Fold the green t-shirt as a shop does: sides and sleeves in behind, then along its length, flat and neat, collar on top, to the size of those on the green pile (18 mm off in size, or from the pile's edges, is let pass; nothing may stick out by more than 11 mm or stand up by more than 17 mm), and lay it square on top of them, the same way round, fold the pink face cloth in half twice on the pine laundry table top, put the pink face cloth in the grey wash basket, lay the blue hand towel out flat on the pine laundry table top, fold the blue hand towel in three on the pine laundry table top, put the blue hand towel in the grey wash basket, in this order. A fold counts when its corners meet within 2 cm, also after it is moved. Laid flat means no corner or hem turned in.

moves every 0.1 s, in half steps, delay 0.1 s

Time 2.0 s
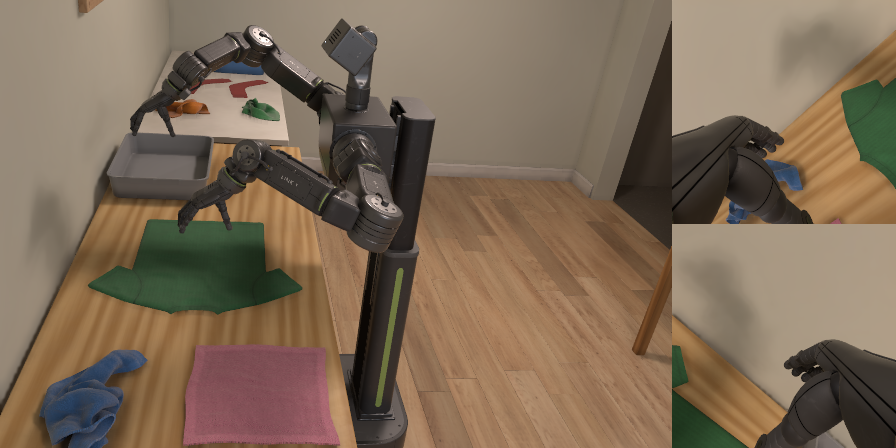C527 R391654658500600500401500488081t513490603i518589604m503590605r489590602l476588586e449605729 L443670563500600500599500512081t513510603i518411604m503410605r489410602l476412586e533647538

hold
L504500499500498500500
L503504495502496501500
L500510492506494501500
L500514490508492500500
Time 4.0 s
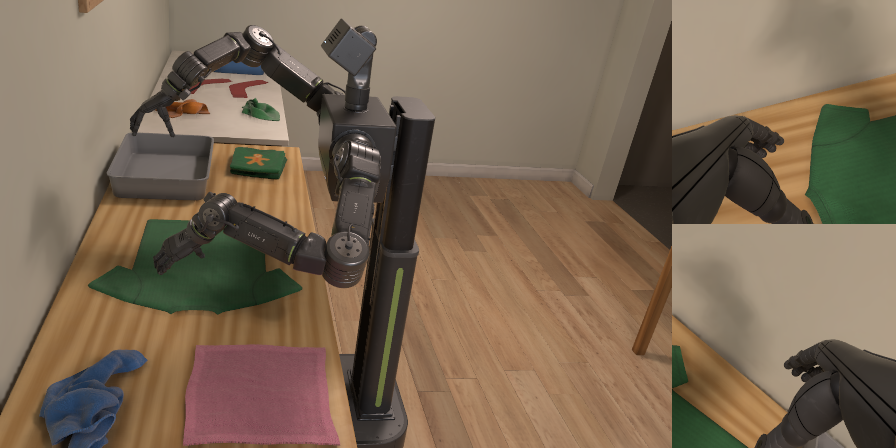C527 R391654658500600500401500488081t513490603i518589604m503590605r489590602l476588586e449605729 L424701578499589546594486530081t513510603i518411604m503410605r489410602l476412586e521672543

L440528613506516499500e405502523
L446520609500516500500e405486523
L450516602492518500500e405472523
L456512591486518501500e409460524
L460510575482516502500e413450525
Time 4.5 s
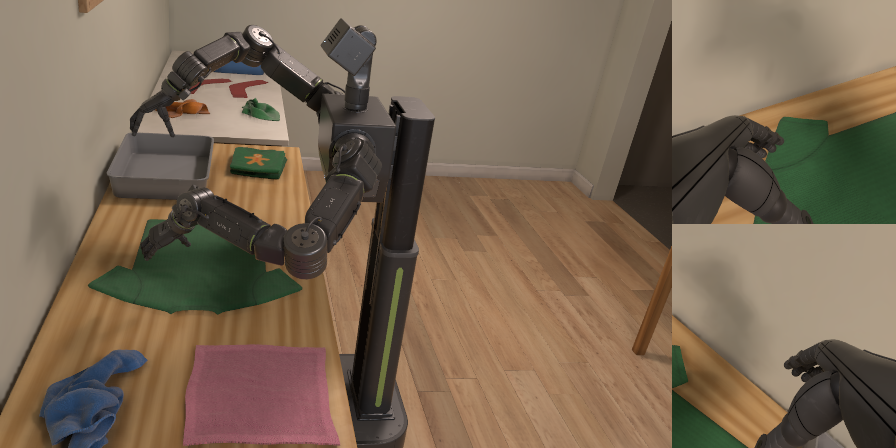C527 R391654658500600500401500488081t513490603i518589604m503590605r489590602l476588586e449605729 L411707602506588546597484518081t513510603i518411604m503410605r489410602l476412586e500672548

L464506558478514503500e424442524
L466504539474512504500e430434525
L470500521470510505500e440432525
L470496505470506505500e448432525
L473492490471504507500e458430522
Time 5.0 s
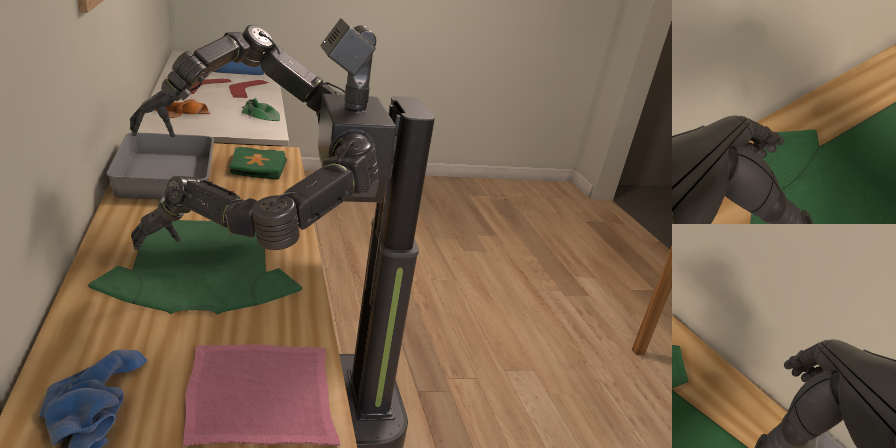C527 R391654658500600500401500488081t513490603i518589604m503590605r489590602l476588586e449605729 L403709611507596528599489510081t513510603i518411604m503410605r489410602l476412586e483659553

L475490479471502507500e466432520
Re498506499 L477486473473500506500e474438519
L480484470475500506500e481444517
L482484469479498507500e487454513
L485484473483498506500e489462513
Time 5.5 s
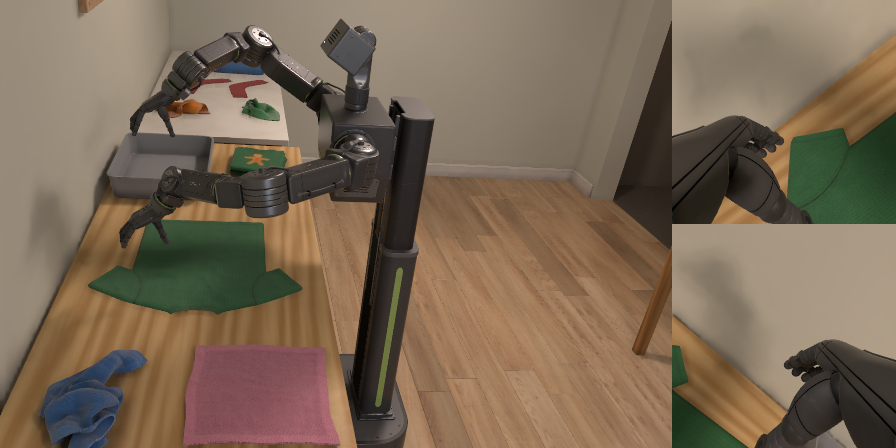C527 R391654658500600500401500488081t513490603i518589604m503590605r489590602l476588586e449605729 L397707605503600508599497511081t513510603i518411604m503410605r489410602l476412586e476644557

L491486478486498503500e492470510
L495492487e494484508
L499494494496500501500e495492505
hold
hold
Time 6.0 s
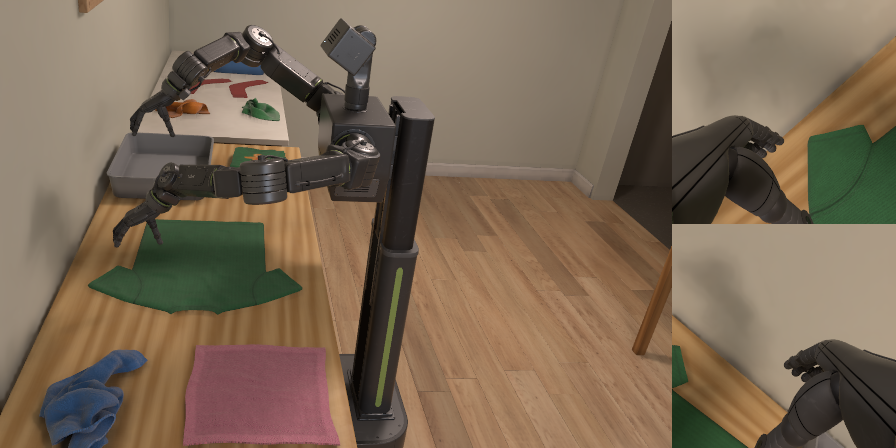C527 R391654658500600500401500488081t513490603i518589604m503590605r489590602l476588586e449605729 L394705601500600500599500512081t513510603i518411604m503410605r489410602l476412586e475638559

hold
hold
hold
L505498503
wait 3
R499514515t500501501i500499501m500498500r500498500l500499501 L497498503t500499500i500501500m500502500r500502500l500501501
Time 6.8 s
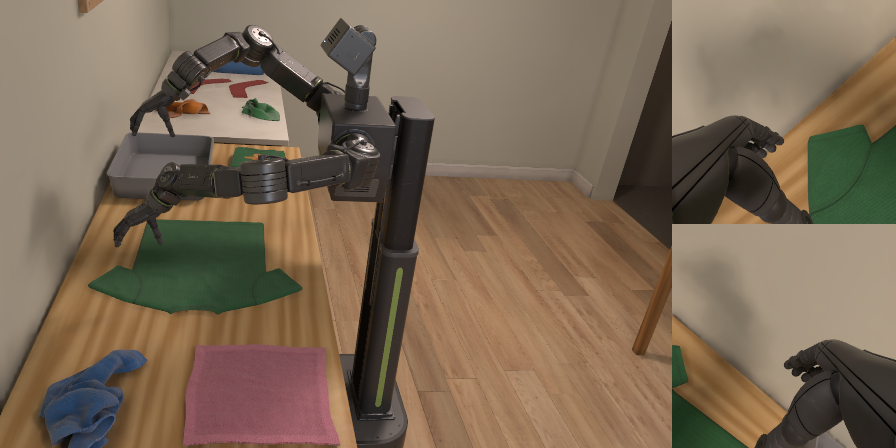C527 R391654658500600500401500488081t513490603i518589604m503590605r489590602l476588586e449605729 L395705601500600500599500512081t513510603i518411604m503410605r489410602l476412586e475637558

R498532525t500505501i500498501m500499500r500494500l500496502 L491500504t500495501i500503501r500505500l500503502
R496546534t500517504i500492503m500495501 L485500506t500482504i500509503m500505501
R494552536t500506501i500496501m500496500r500497500l500498501 L483502506t500495501i500506501m500504500r500503500
R493556539t500503500i500497500m500496500r500496500 L481504507m500505500r500503500l500503501
R493562541i500498499m500495500r500495500l500498501 L481506507t500502498i500501499m500504499r500505500l500504502
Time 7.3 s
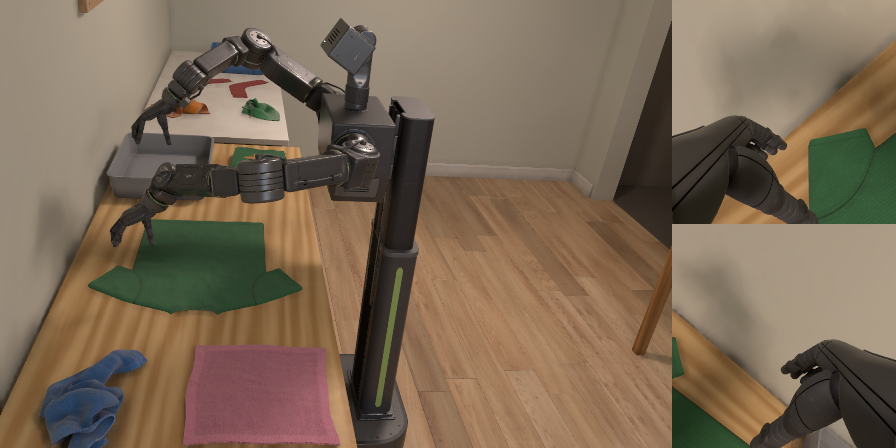C527 R389662664500600500401500488071t512499606i518581607m503585606r490584602l476584588e448608734 L392705602500600500599500512071t513501606i518419606m503415606r490415602l476415588e473638560

R492566543i500496498r500495500l500495503 L479510505t500500499i500502499m500505500r500505500l500502501
R492574545t500503499i500497498m500493500r500495500l500494503 L477514506t500497499i500503500m500505500r500505500l500502501
R492582543t500507499i500498498m500491500r500495500l501494503 L475518506498500500500i500504500m500505500r500505500
R490588545t500509499i500494499m500494499r500495500l501492502 L473520506t500496500i500505500m500505500r500505500l501504502
R490592544t500504500i500496500m500495500r500495500l500496501e490542519 L473524506t500495500m500505500r500505500l501507502
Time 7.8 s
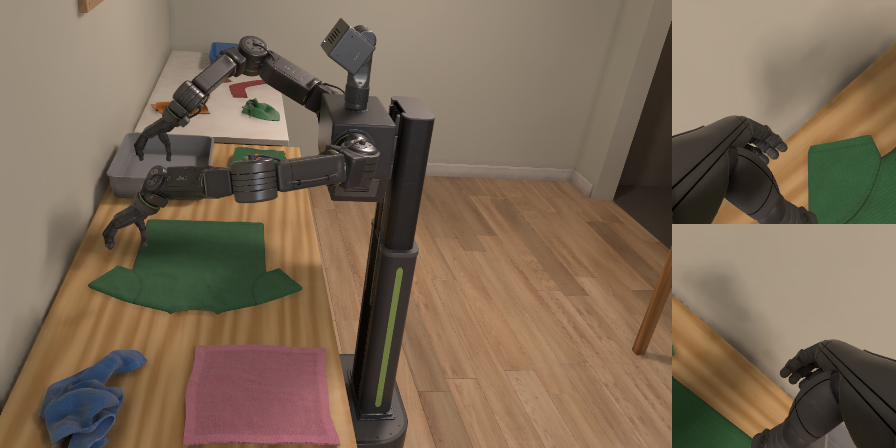C527 R387679673500600500401500488059t513504605i517575605m503575606r490576602l477577591e446615741 L386708603501600500599499512065t513500605i518423606m503423605r490423602l476419589e470640564

R490596544t500503500i500495500m500495500r500495500l500495500e490544517 L470528505t500495500i500504500m500505500r500505500l500509502
R493600541t500504500i500495500m500495500r500495500l500495500e489548513 L470532505t500496500i500505500m500505500r500505500
R492600537t500504500m500495500r500495500l500495500 L470534505t500496500i500505500m500505500r500505500l500505500
R493598532t500504500i500495500m500495500r500495500l500496500 L472536505t500496500i500505500m500505500r500504500
R492596529t500504500i500496500m500495500r500495500l500497500 L474536504t500496500i500505500m500505500r500505500l500503500
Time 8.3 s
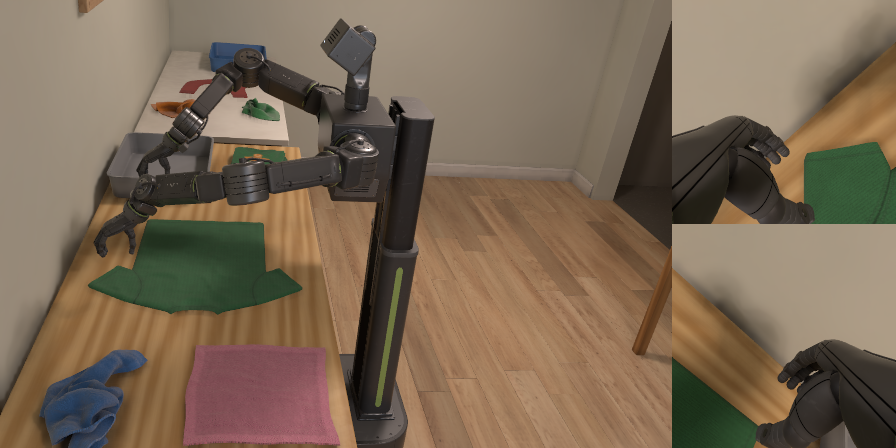C527 R384702682500600500401500488045t513510605i517567605m503568605r490569602l477568592e444626745 L379716604501600500599499512051t513493605i518430605m504430605r490430602l477430592e464645570

R493590524t500504500m500496500r500496500 L476538504t500496500i500504500m500504500l500502500
R495586522t500504500i500498500m500497500r500497500l500498500 L476538504t500496500i500504500m500504500r500504500l500503500
R496580517t500507499i500496499 L480540503t500496500r500502500e482530535
R497576515t501514497i500491498m500496499 L482544504t500496500i500503500m500502500r500502500l500502500e482532537
R499568513t500501500i500499500m500499500r500499500l500499500 L484546502t500496500i500503500e486534536
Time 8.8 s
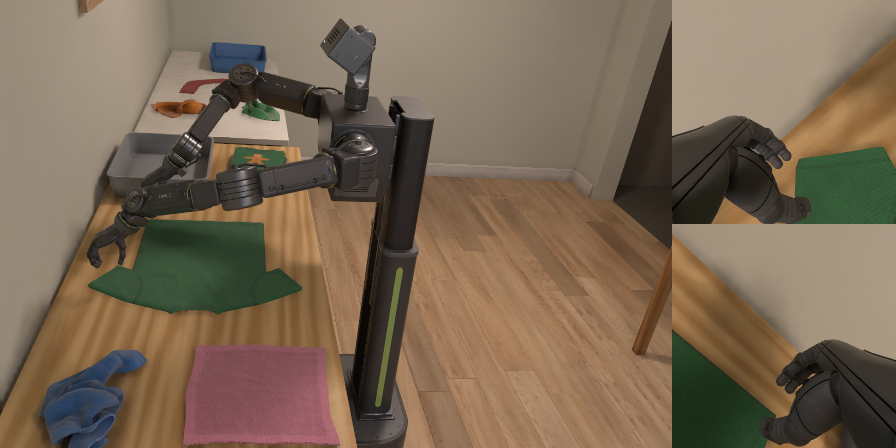C527 R383722688501600500401501488032t513517604i517562605m504563605r490564602l477565592e442638745 L373725605501600500599499512039t513488605i518436605m504436605r490436602l477434592e460651577

R498562511 L484548502t501487498i500508499m500504499r500502500l500502500e488540538
R499558506 L486546501t500499500i500501500m499500500e487538540
R499552506i500502500 L488544503t499500500m500501500l500501500
R501534504 L494530501
hold
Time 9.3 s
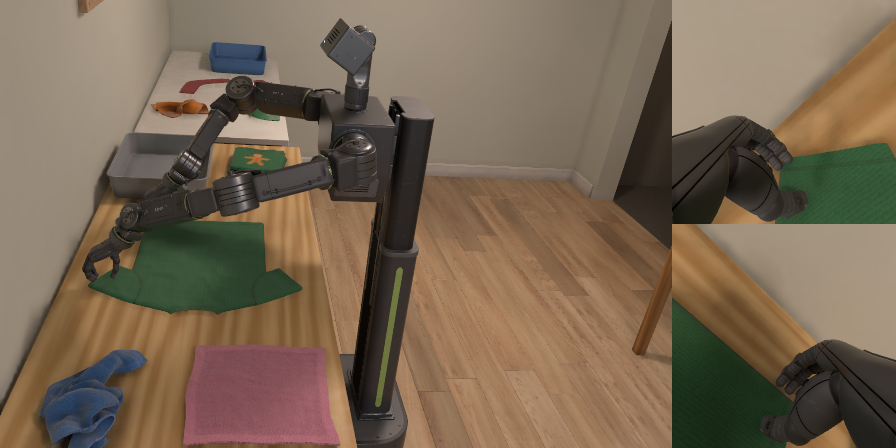C527 R382736689500600500401500488032t513517604i517562605m504562605r490563602l477565592e441647743 L369736605501600500599499512032t513482604i518439605m503438605r490437602l477436592e457659585

R502502500 Lt500501500
R502498500
hold
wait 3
R504496501
hold
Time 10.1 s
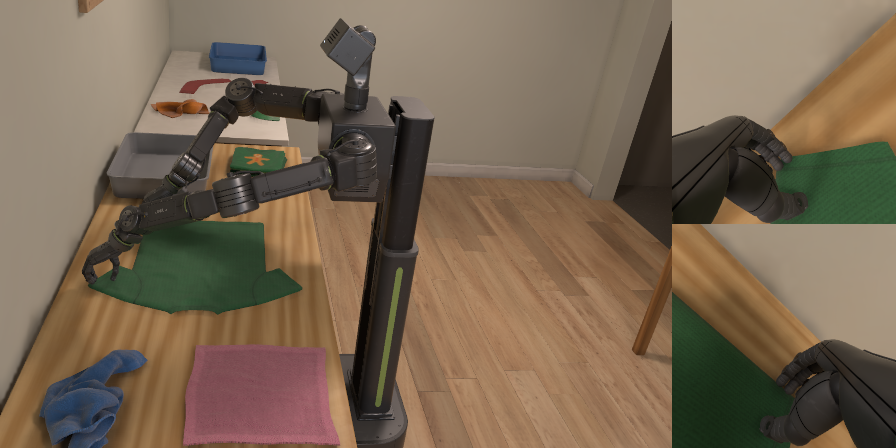C527 R382737690500600500401500488033t513517605i517562605m504562605r490563602l477565592e441649743 L369737605500600500599500512033t512484604i518438605m504438605r490438602l477436592e457660586

hold
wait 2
R502502500 L504500501
R502504500 L504502501
R502506500 L504506501
R502506500 L502506500
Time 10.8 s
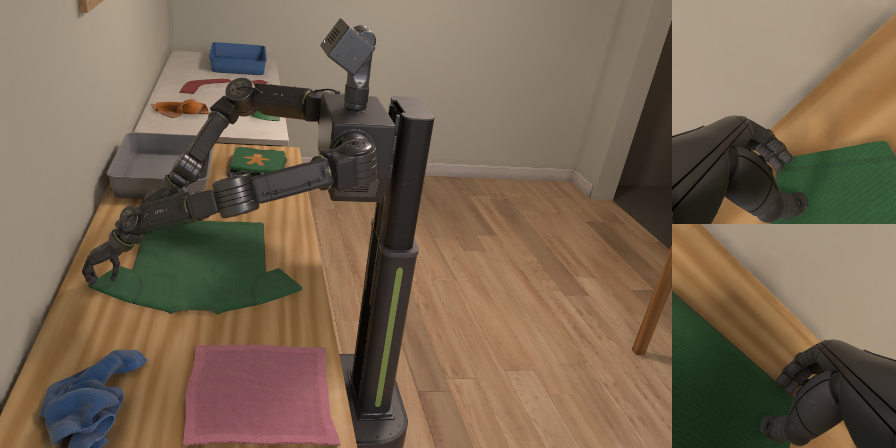C527 R382737690500600500401500488033t513517605i517562605m504562605r490563602l477565592e441649743 L369737605500600500599500512033t512484604i518438605m504438605r490438602l477436592e457661586

R504506499 L502506500
R504506499 L504506499
R504506501 L504506501
R502506501 L504506501
R502506501 L504506501
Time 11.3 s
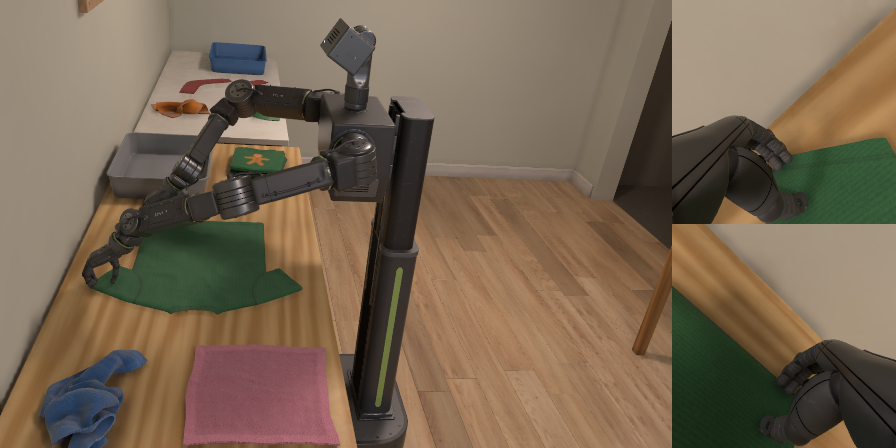C527 R382739690500600500401500488033t513517605i517562605m504562605r490563602l477565592e441650743 L369739605500600500599500512033t512484604i518438605m504438605r490438602l477436592e457662587

R502504500 L504506499
R502504500 L504508499
R500506500 Lm500499500
Rt500499500 Li500499500
hold
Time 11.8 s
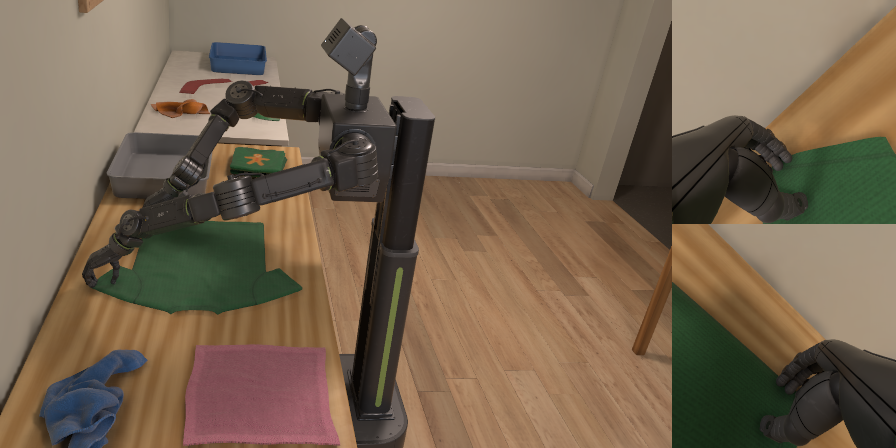C527 R382740690500600500401500488033t513517604i517562605m504562605r490563602l477565592e441651742 L369739605500600500599500512033t512484604i517438605m504438605r490438602l477436592e457663588

Rm500501500
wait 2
R502504500t500501500r500496500l500496500 L504506501t501496500i500501500r500504500l500504500
R504504499t501512498i500495500m500497500r500495500l500495500 L506506501t501485497i500507499m500503499r500505500l500505500
R506506501t502524494i500489498m500494499 L506506501t503473492i500514497m500507498
Rt504534486i500482495m500490497r500497500l500497500 L506506501t504467486i500519495m500510497r500503500l500503500
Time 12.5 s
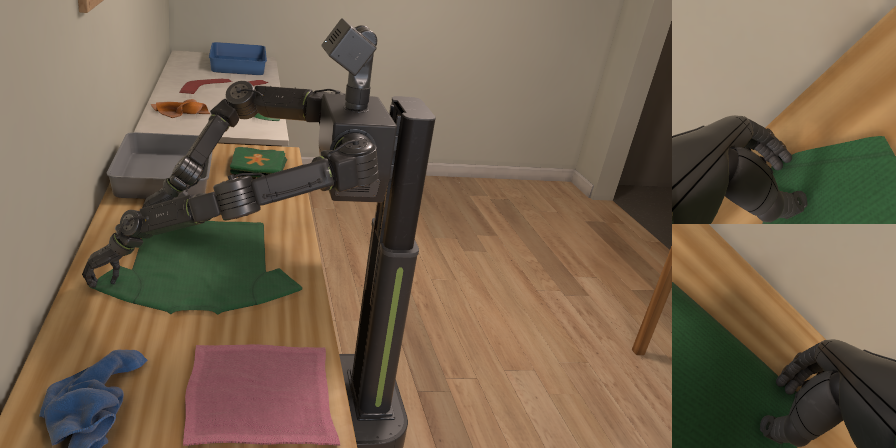C527 R382740690500600500401500488031t513518604i517561605m504562605r490560602l477561592e441651742 L369740605500600500599500512029t513480604i517439605m504438605r490441602l477439592e457663588

R506504501t503529487i500483495m500490497r500496500l500496500 L508504500t503475488i500516495m500510498r500504500l500504500
R506500501t502515493m500492499r500495500l500495500 Lt501488494i499510497m500507499r500505500l500505500
R508502500t501511496r500495500l500495500 L510502500t501490496r500505500l500505500
Rt501508497i499489497m500495500r500495500l500495500 L508504500t501493498i499510498m500502501r500505500l500505500
R506504501i499488497m500495499r500496500l500495500 L508504500m500502501l500504500
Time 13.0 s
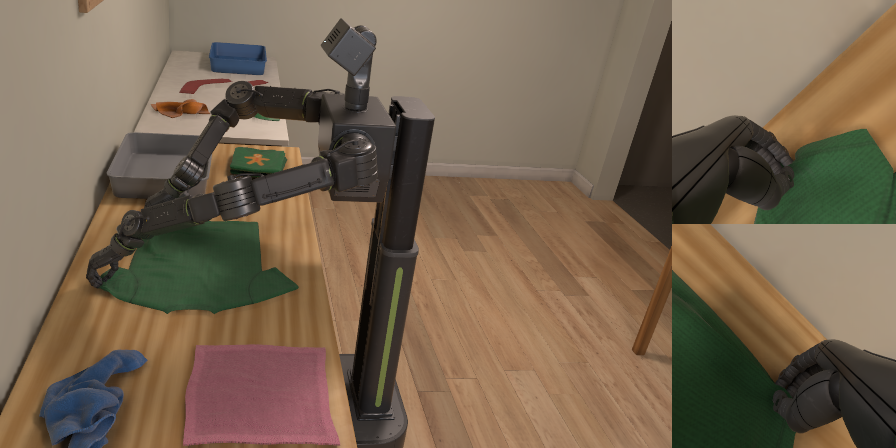C527 R383740690500600500401500488000t515541599i518553604m504552603r490553602l477555592e441651743 L370740605500600500599500512000t514459598i517448603m504450602r490447602l477445592e457663586

R506506501t500505498i499490497m500496499r500496500 L508506500t501495499i500510498r500503500l500503500
R509506502t501509496i499488496m500495499l500497500 L508506500t501492497i500512497m500503500r500503500l500503500
Rt501508497r500498500 L510506500t501494498i500511497r500503500l500503500
R509506502t502516491i499484494m500493498 Lt501489495i500514495m500504499r500503500
Rt502518490i500482493m501492497r500499500l500499500 L510508500t501490496i499513496l500502500
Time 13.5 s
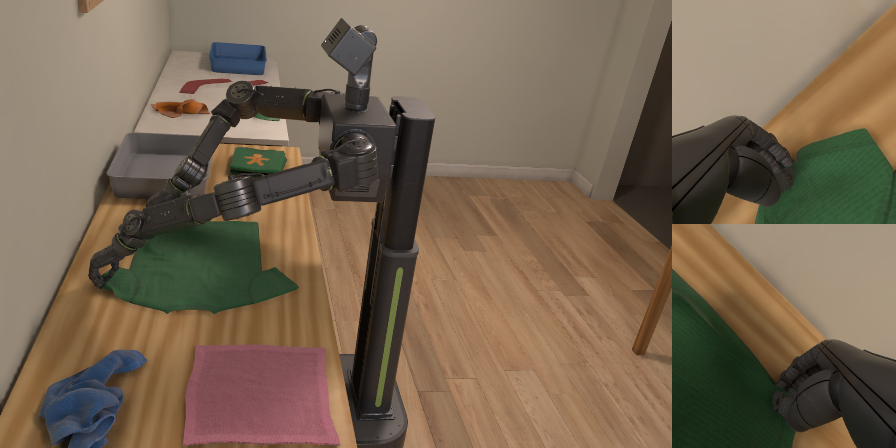C527 R384740690500600500401500488000t514541599i517552605m503550604r490548602l476549592e441651743 L371740605499600500599501512000t514459600i518449605m504452604r490452602l476451592e458662585

R507506503t503519489i500481493r500499500 L509508502t503482490i499518493m500505498r500502500
R509506502m501492497r500498500l500499500 L511506502t503482489m500505498r500502500l501502500
Rt503520488i497482493m500491497l501498500 Lt504480488i498519492m500506498r500502500
R508506500i497482492m500491496r500498500 L508506500t504480487r500502500l500502500
Rt503521487i497481492m500491496l500498500 Lm501506498
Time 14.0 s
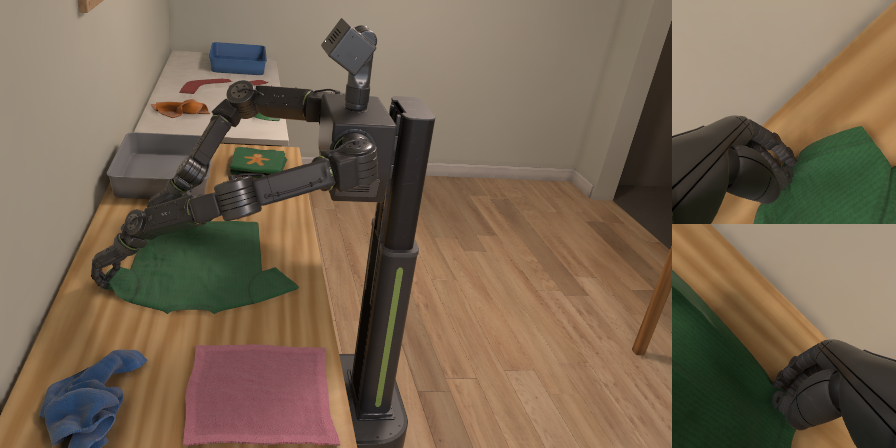C527 R384740690500600500401499488000t514541600i519551605m504549604r490546602l477548592e441651744 L372740605500600500599500512000t513457600i521452605m503455603r490455602l477453592e458662584

Rm500491496r500498500 Lt504480487i497519492r500502500l500502500
R504504499t503521487i494484493m500490496l500499500 L506506499
Ri492487494l500499500 Lm501506497
Lt507479487i500520491l500501500
Ri496484493r500499500l500499500 Lm500507498r500501500
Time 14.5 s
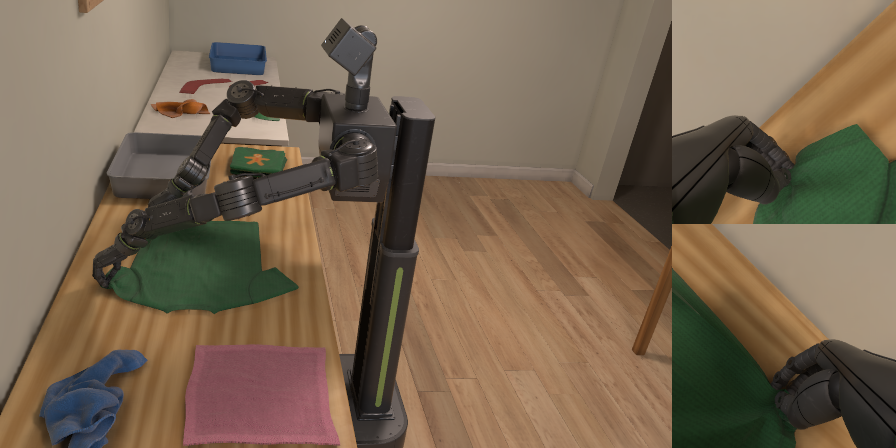C527 R385740690500600500401500488000t512542600i521547604m503549605r490544602l477546592e441651744 L372739606500600500599500512000t510457600i516452605m504456603r490458602l477456592e458661584

Rt505521487 L504508499m500507497
R502506501 Ll500501500
Ri502482491m502488495 Lt506478486i498521491m501506497r500501500
Ri502481491l500499500
hold
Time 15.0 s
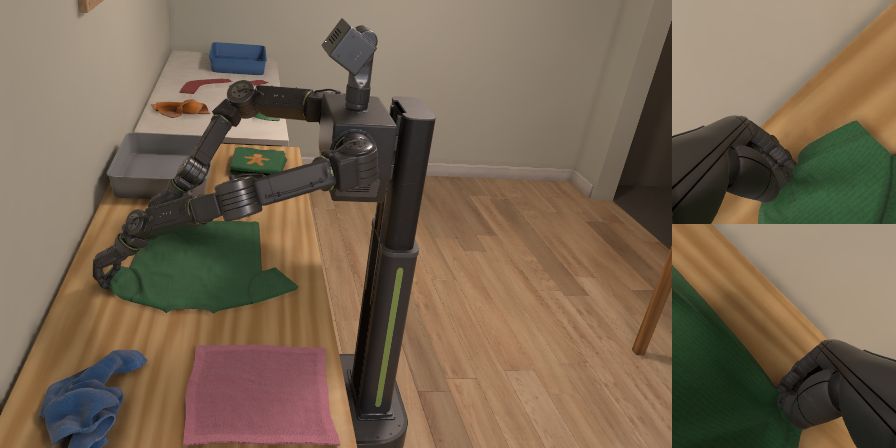C527 R385740690500600500401500488000t510543600i516548605m502550605r490543602l477545592e441651744 L372739605500600500599501512000t511457600i518452606m503457603r490459602l477457592e458661584

Li498521490m500507497
Rr500499500 Lt506477485
Li498521490l500501500
Lr500501500
hold
R502504500 L504504501500500500500
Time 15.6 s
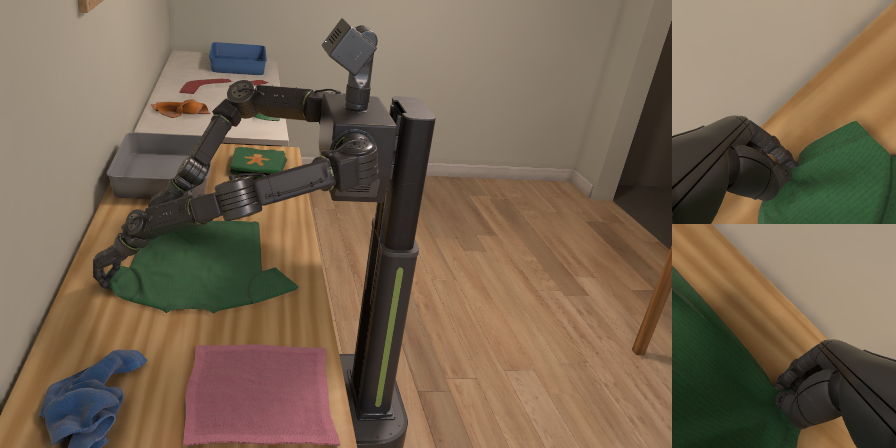C527 R385740690500600500401500488000t511543600i518548605m504550605r490543602l477544592e441651744 L372739605500600500599501512000t512455600i519453606m502458604r490459602l476458592e458661584

R502500500498502500500 L507494503
R502494501499502502500 L509482502499500502500
R504486501499502504500 L511470502499500504500
R506480501499500506500 L515460501499502506500i497520490
R509478502499500506500 L517458502499502506500t506483489m502507497
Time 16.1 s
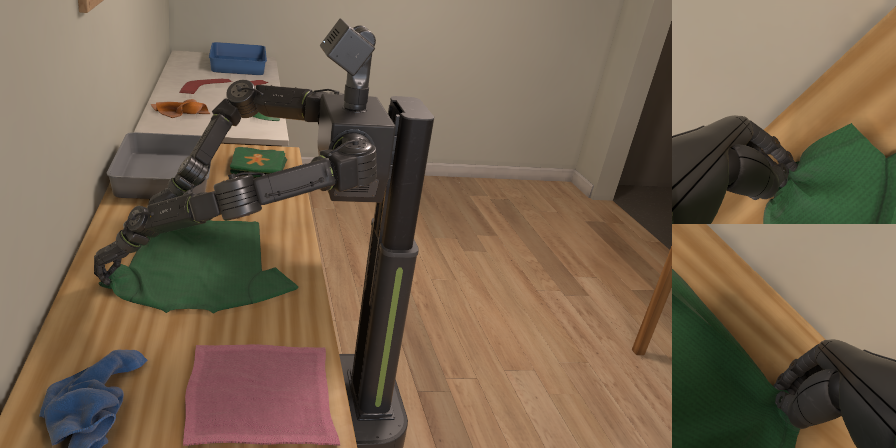C527 R385738690498600500401498489000t511543600i518548605m504550606r490542602l477544592e442651745 L373736606498600499599502512000t511451598i519455605m502458604r490460602l476458592e459659581

R509478502499500506500 L519456502499500506500i498515492
R509478502499500506500 L523454503499500506500t505488492l500501500
R511478502500500508500 L528450506499500506500m501506496
R509484502 L525462502i499511494e513472476
R506490501 L515480503500500502500
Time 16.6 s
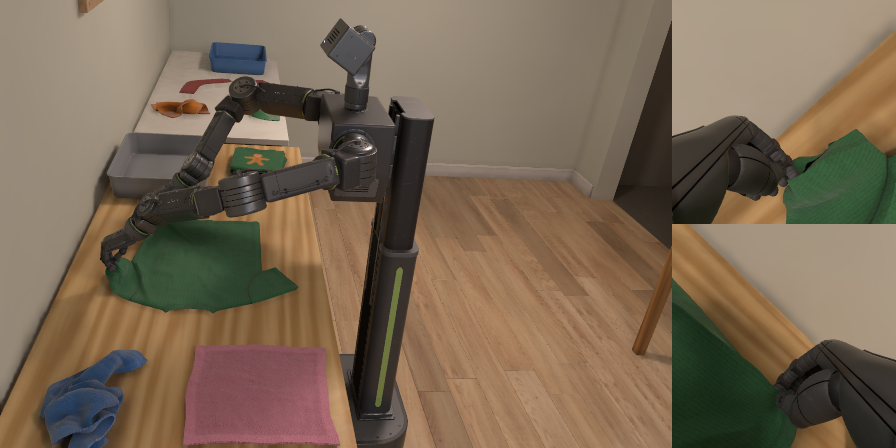C527 R387734690493600499401493489000t511543600i518548605m504550606r490542602l477544592e443649749 L377726606492600499599508511000t512447596i517462602m504458604r490460602l476459592e463653574

hold
R502498500498500500500
R502500500 L502500500
hold
hold
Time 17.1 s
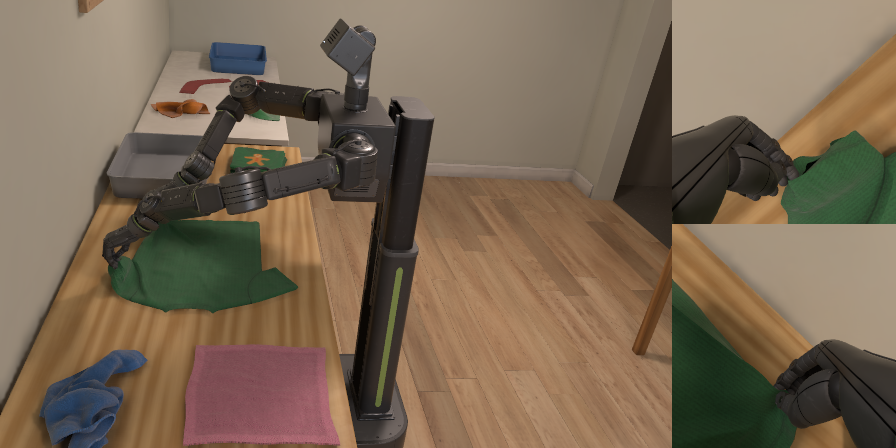C527 R387733690492600499401492489000t511543600i518548605m504550606r490542602l477544592e443649750 L378725606492600499599508511000t512447596i517462602m504458603r490460602l476459592e463651572

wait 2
L507492503
R502498500 L513486501500500502500
L517478502501500504500
L521474501499500504500
L519474502
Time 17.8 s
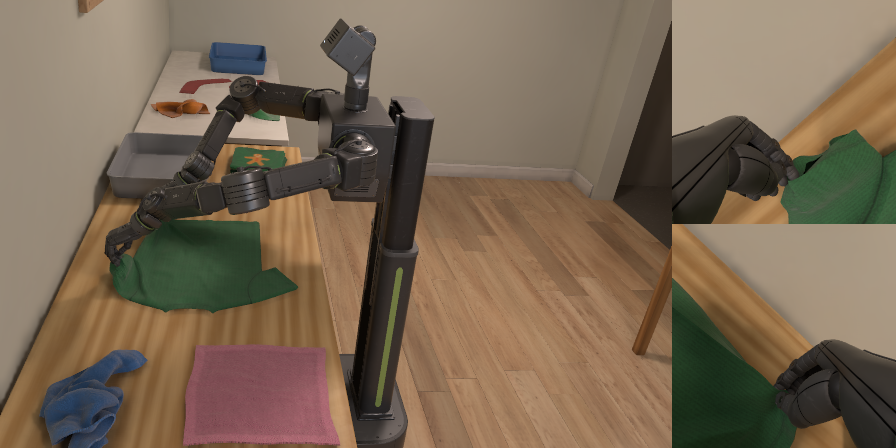C527 R387733690492600498401492489000t511543600i518548605m504550606r490542602l477544592e443649750 L380722607491600499599509511000t512447596i517462602m504458603r490460602l476459592e464650570

L517478502
L511488502500500502500
L506494501
hold
hold
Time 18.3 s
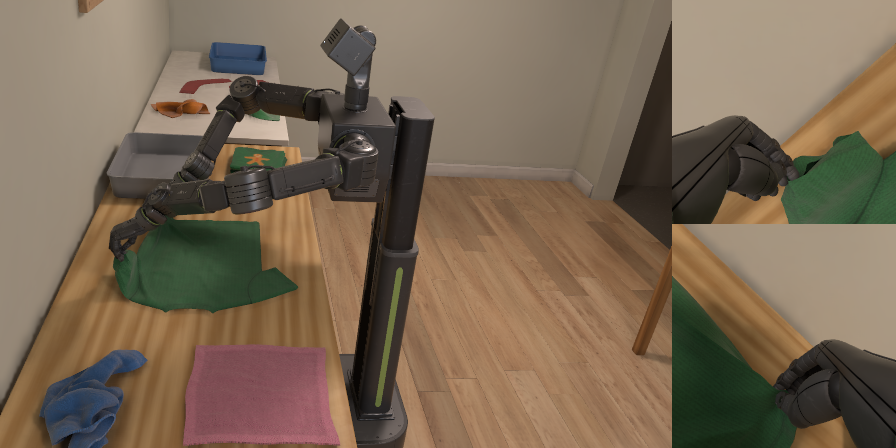C527 R387733690492600498401492489000t511543600i518548605m504550606r490542602l477544592e443649750 L382719607489599499599511512000t512447596i517462602m504458603r490460602l476459592e466648567

R502498501
hold
R504496501 L506494501
R506492501500500502500 L513484501
R511486502501500504500 L521474503499500502500
R513482503499500506500 L528468504499500504500
R515482503499498506500 L531466503499500506500
R517482502499498506500 L536464504e520482479
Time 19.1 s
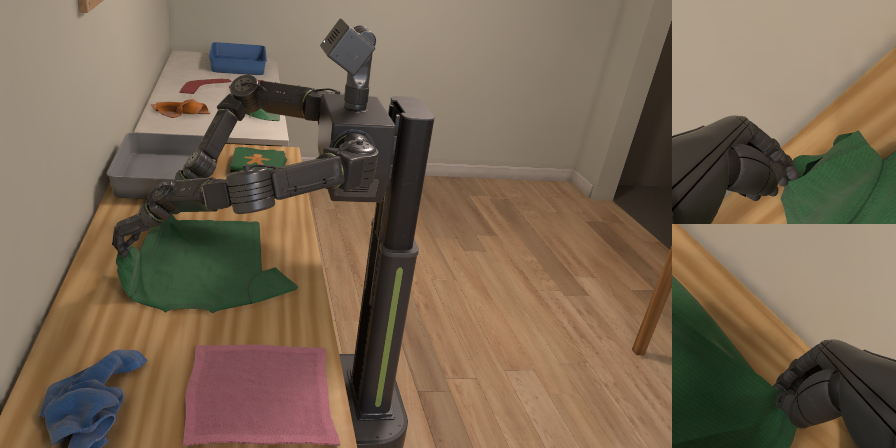C527 R388731690490599499401490489000t511543600i518548605m504550606r490542602l477544592e444648751 L385715607488599498599512512000t512447596i517462602m504458603r490460602l476459592e468646565

R519482502499498506500 L542468504499500506500e520484479
R521482503499500506500 L548470505499500506500e522484478
R524486505500500508500 L553476506497500507500
R526486506500500508500 L555480506499500506500
R528488504498500511500 L555486507500500508500
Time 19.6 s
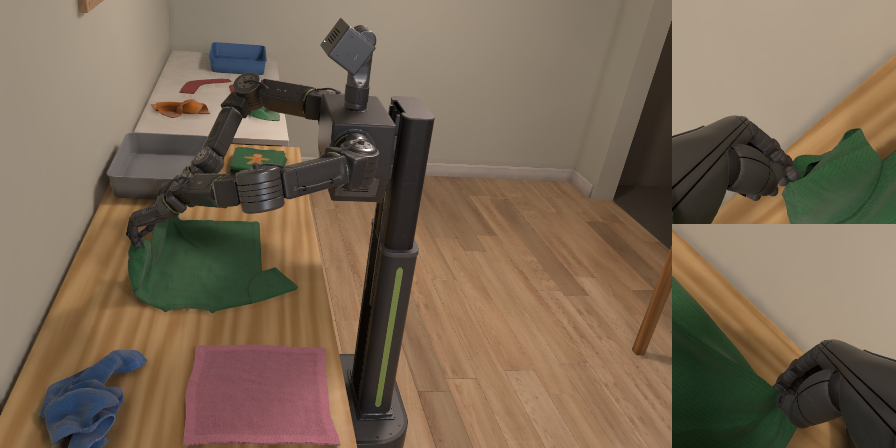C527 R392727691485599498402484488000t511543600i518548605m504550606r490542602l477544592e446647755 L394709608483598498598517512000t512447596i517462602m504458603r490460602l476459592e474643559

R528490504498500509500 L555490507500500508500
R526492504500500508500e504498507 L553492506499500506500
R524494505500500508500e497484497 L550494504499500504500
R519494502499500506500e492470485 L544496504499500504500
R514496499e488458474 L542498504499500504500e513504487
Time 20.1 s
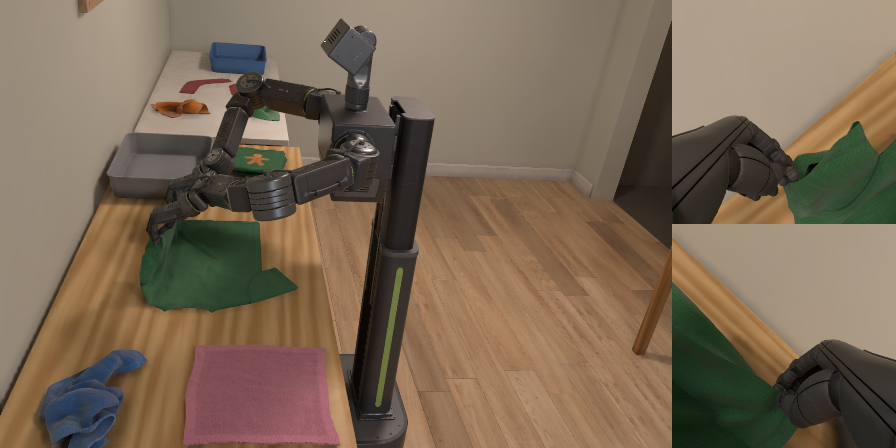C527 R397725692478597498403477488000t511543600i518548605m504550606r490542602l477544592e447647757 L406706609477597497597523512000t512447596i517462602m504458603r490460602l476459592e480644554

R506498501e487460470 L531498503499500504500e508500492
Rt506522486e491474480
L507498503
hold
hold
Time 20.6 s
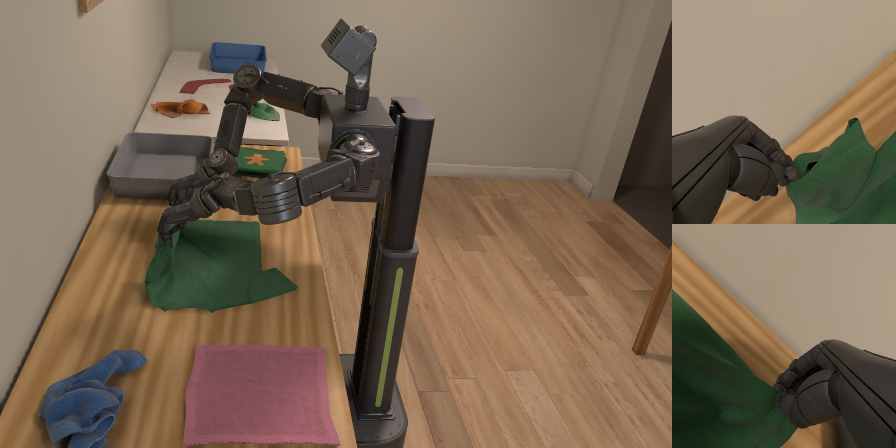C527 R399725692476597497404476488000t511543600i518548605m504550606r490542602l477544592e445640753 L412706610474597497596526511000t512447596i517462602m504458603r490460602l476459592e483644552

R502498501
hold
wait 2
R500498500 L500500500 B499500500
R496498501 L498500500 B498500500
R494498499 L496498499 B496500500
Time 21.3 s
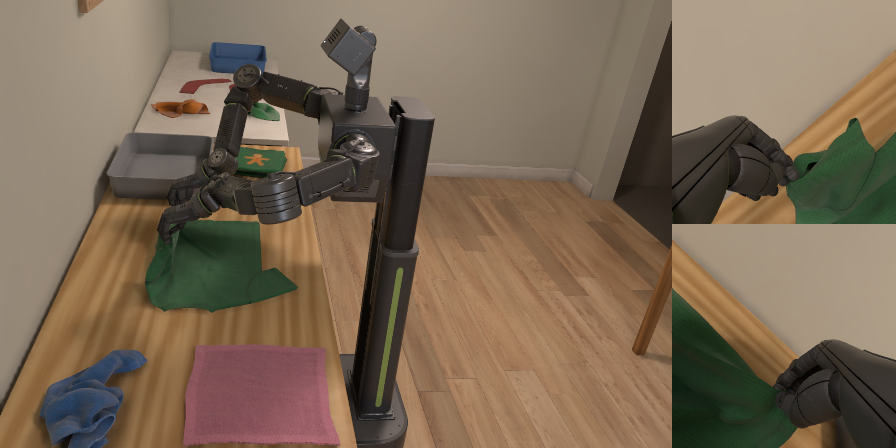C527 R399725692476597497404476488000t511543600i518548605m504550606r490542602l477544592e445640753 L411706610475597497596525511000t512447596i517462602m504458603r490460602l476459592e483644552

R492498500 L492498500 B495500500
R489498498 L489498498 B493500500
R485498497 L485498497 B492500500
R481500498 L481498496 B491500500
R479498497 L479498497 B489500499
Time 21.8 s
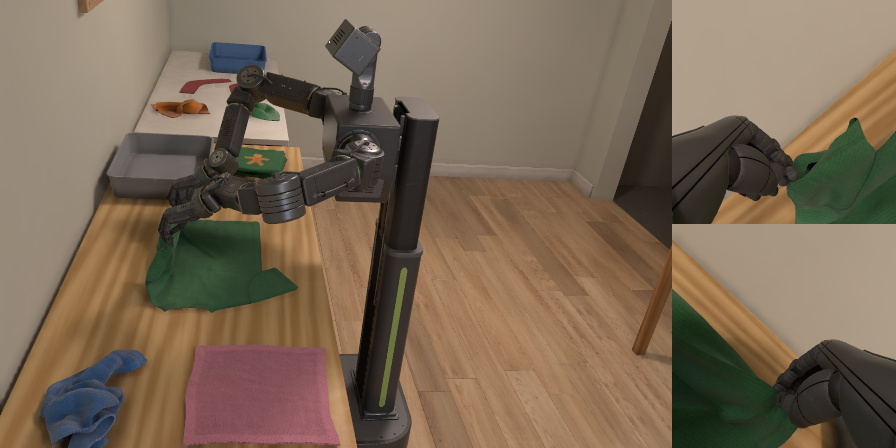C527 R399725692476597497404476488000t511543600i518548605m504550606r490542602l477544592e448640753 L412706610475597497596526511000t512447596i517462602m504458603r490460602l476459592e485644553

R475500498 L475498498 B488500499
R474498496 L475498498 B487500500
R470498497500500502500 L472498496 B486500500
R469498497 L470500495 B485500500
R469498497 L468498495 B485500500
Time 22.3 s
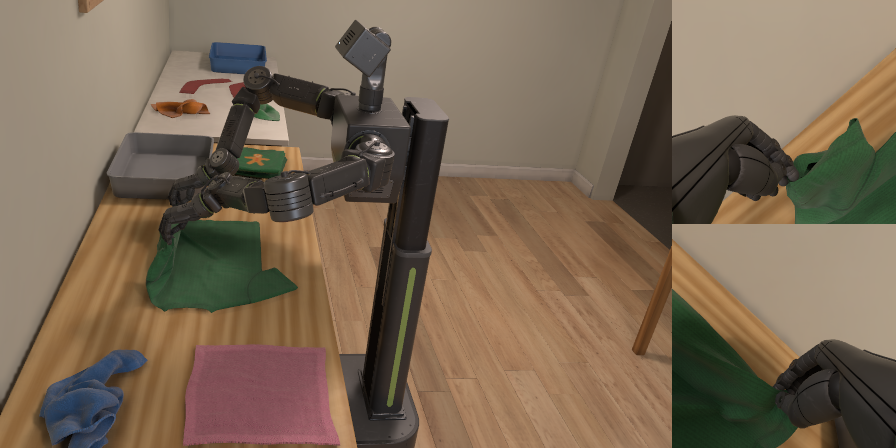C527 R399725692476597497404476488000t511543600i518548605m504550606r490542602l477544592e454640751 L412706610475597497596525511000t512447596i517462602m504458603r490460602l476459592e489644556

R466498496 L467498498e483494514 B485500500
R464498496e490498476 L464498496e480496519 B484500499
R462498497 L464498496e481498517 B483500499
R464498496 L464496496e481498517 B483500499
R466498496 L466498496e481502517 B483500500
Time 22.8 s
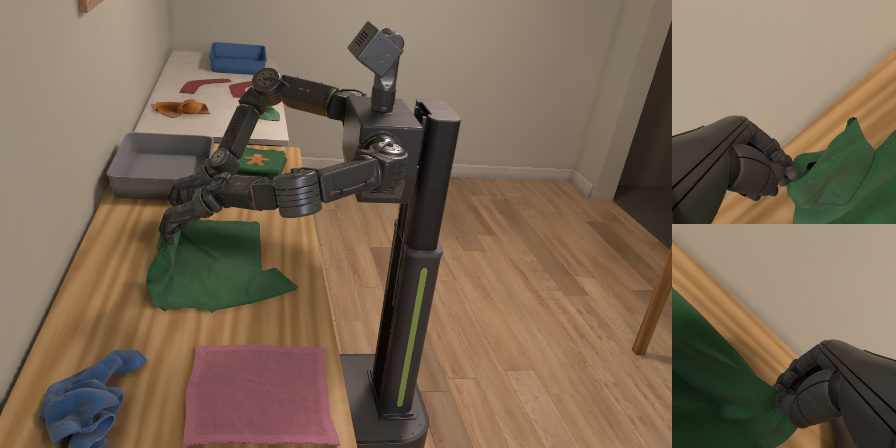C527 R400725693476597498404476489000t511543600i518548605m504550606r490542602l477544592e461640749 L413706610475597497596525511000t512447596i517462602m504458603r490460602l476459592e494644560

R464498494 L464498496e480502519 B483500500
R464498496 L464500496e483500516 B484500500
R466498496 L466498496 B485500499
R466498496 L468498495 B485500500
R469498497 L468498495 B485500500
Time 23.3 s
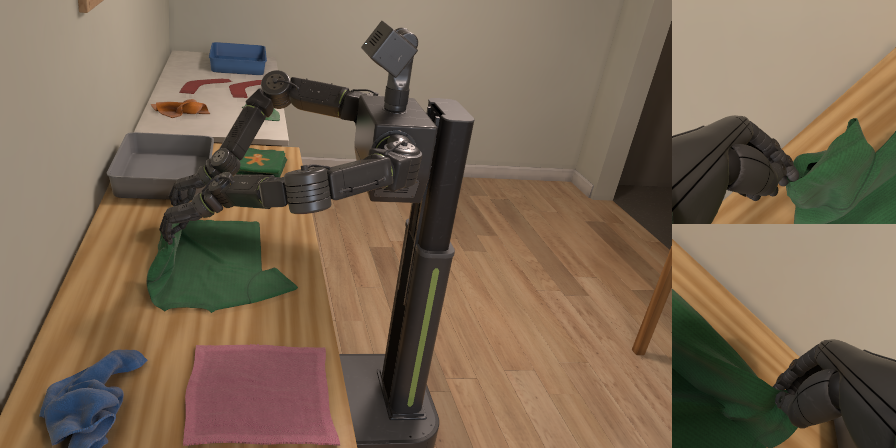C527 R400725693476597498404476489000t511543600i518548605m504550606r490542602l477544592e468641745 L413706610475597497596525511000t512447596i517462602m504458603r490460602l476459592e498644565

R472498496 L470498497 B486500500
R475498498 L475498498 B487500499
R475498498 L475498498 B488500500
R477498497 L477498497 B490500500
R479498499 L481498496 B491500500
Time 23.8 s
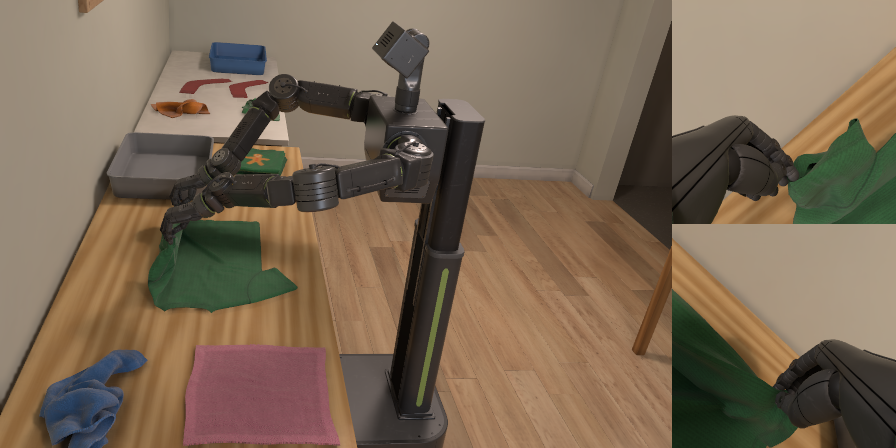C527 R400725693476597498404476489000t511543600i518548605m504550606r490542602l477544592e474642742 L413706610475597497596525511000t512447596i517462602m504458603r490460602l476459592e503644569

R483498498 L483498498 B492500499
R487498497 L487498499 B493500500
R492498500 L492498500 B495500500
R494498499 L494498499 B497500500
R496500501 B498500500
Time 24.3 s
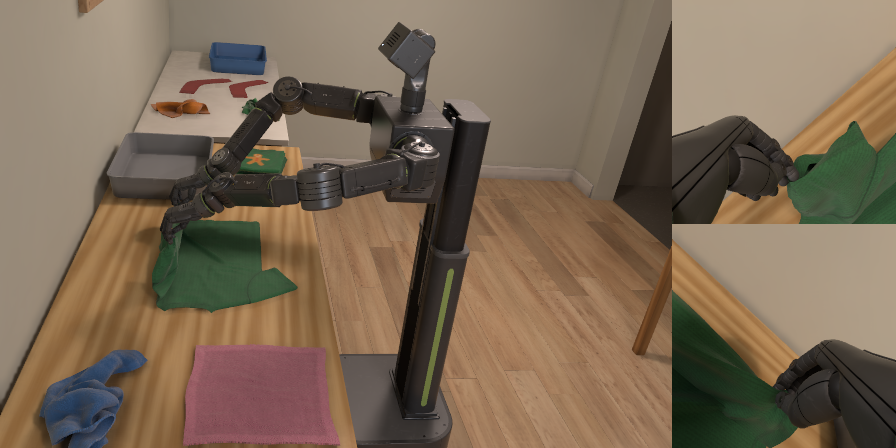C527 R400725693476597498404476489000t511543600i518548605m504550606r490542602l477544592e477643739 L413706611475597497596526511000t512447596i517462602m504458603r490460602l476459592e505645572

R498500500
hold
hold
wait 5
R506500501 L511504502
R510502500e499512506 L521510501500500502500
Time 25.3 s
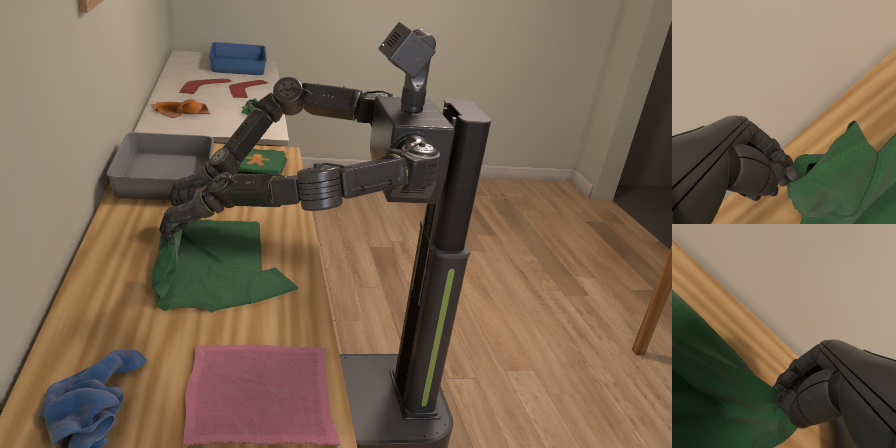C527 R400725693476597498404476489000t511543600i518548605m504550606r490542602l477544592e478643739 L413706610475597497596526511000t512447596i517462602m504458603r490460602l476459592e505645572

R513502501e500514510 L530514503499500504500
R515502501500500498500e501512512 L533516502
R515504501e503514512 L536518504499500504500e506508492
R515506501e503514512 L538522503501498504500e513518487
R515508501e505516513 L540526503501500504500
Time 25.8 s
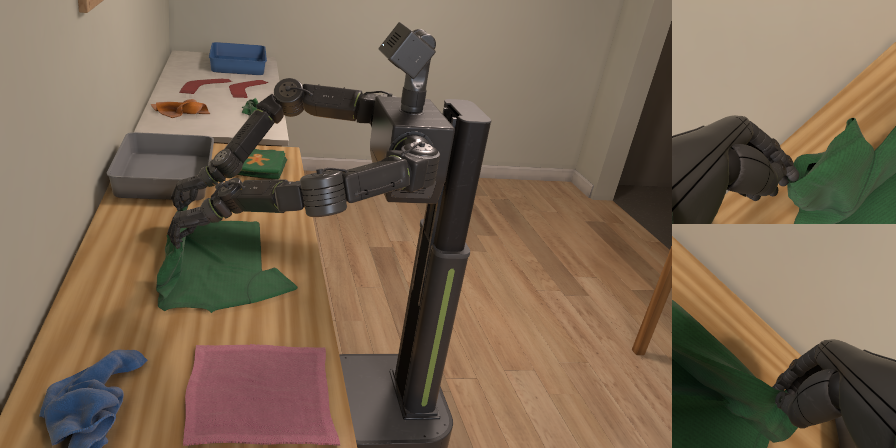C527 R402726693477597498403476489000t511543600i518548605m504550606r490542602l477544592e478645741 L418709611472596497595528511000t512447596i517462602m504458603r490460602l476459592e508647569

R517508502500500498500e502516510 L542532504501500504500
R516508500e505518513 L544534504499500504500
R515510501e504516509 L544536504499500504500
R513512503e504520509 L542538504499500504500
R513512503500500498500e504520509 L538538505
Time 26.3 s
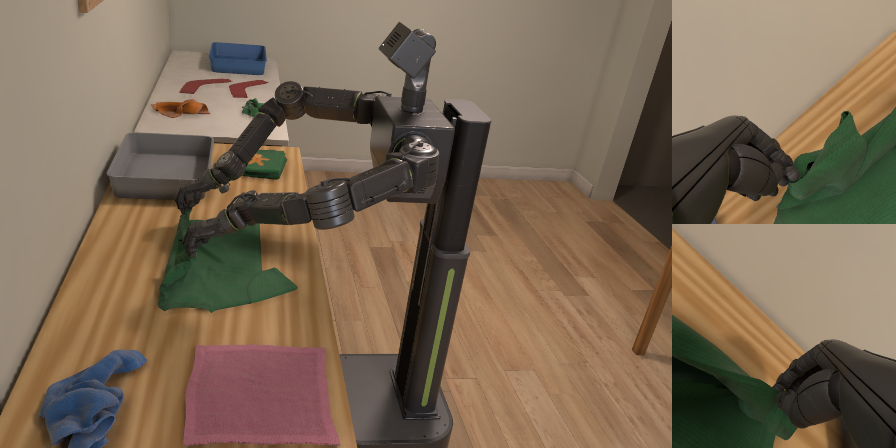C527 R405728693478597497403477489000t511543600i518548605m504550606r490542602l477544592e479648745 L427716612469595496594531511000t512447596i517462602m504458603r490460602l476459592e512652565

R513512503 L536538504500500502500
R511510502 L533536502500500502500
R509510502 L530532503499500502500
R508510500 L526530504
R507510503500500498500 L521526503500500502500
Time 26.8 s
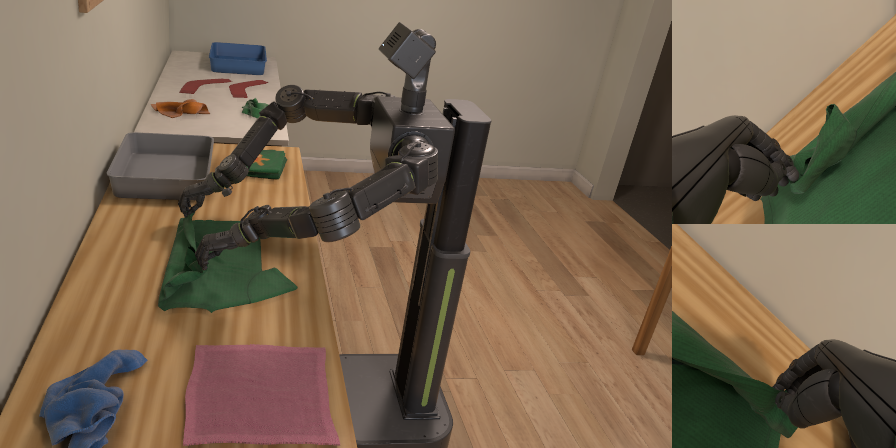C527 R407731693479598497403478489000t511543600i518548605m504550606r490542602l477544592e480652746 L435725612467594496594533511000t512447596i517462602m504458603r490460602l476459592e515658563

R507508503 L519524502500500502500
R504504501 L513514501
R504502501
L502500501
hold
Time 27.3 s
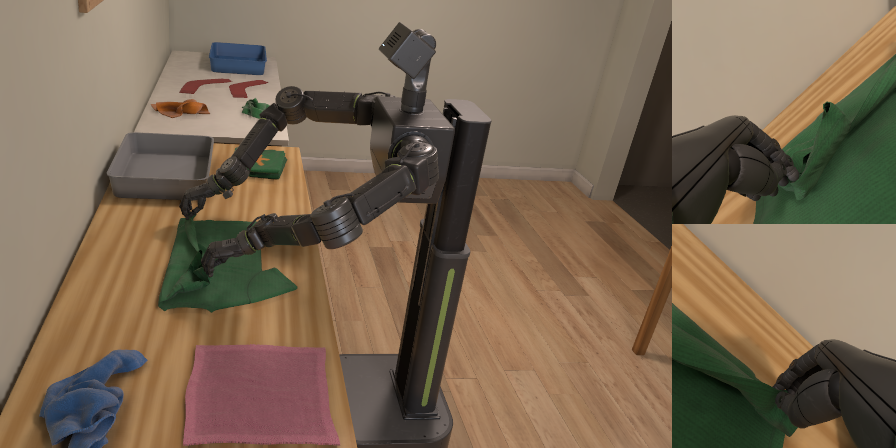C527 R408733693479598497403479489000t511543600i518548605m504550606r490542602l477544592e480653746 L438730613466594496593534511000t512447596i517462602m504458603r490460602l476459592e516661563

hold
R496494501 L494486499
R492488500 L483474498e489480505
R487484499 L475462498500500498500
R485484497500500502500 L471460499
R483484498 L465456498
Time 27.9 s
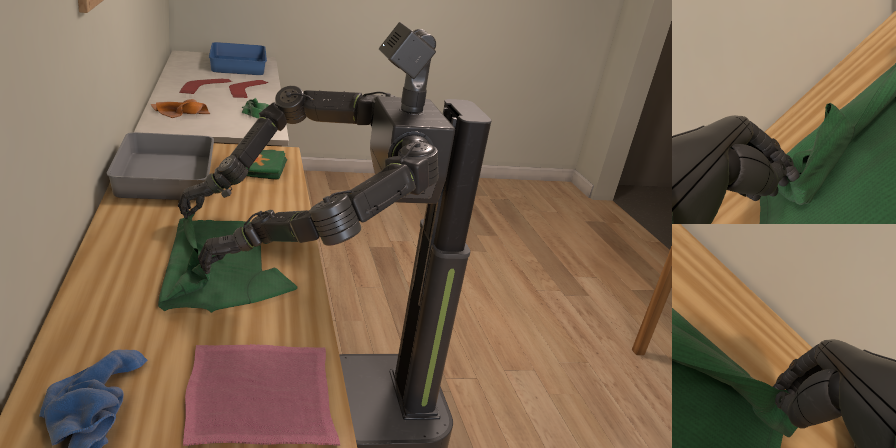C527 R407731693479598497403479489000t511543600i518548605m504550606r490542602l477544592e480652746 L435726612466594496593534511000t512447596i517462602m504458603r490460602l476459592e515658564

R481484498 L460454497501500498500
R477484497500500502500 L453454495
R475488498 L449456494501500498500
R472490496500500502500 L443464493500500498500e470474528
R470494497501500504500 L439472494499500496500
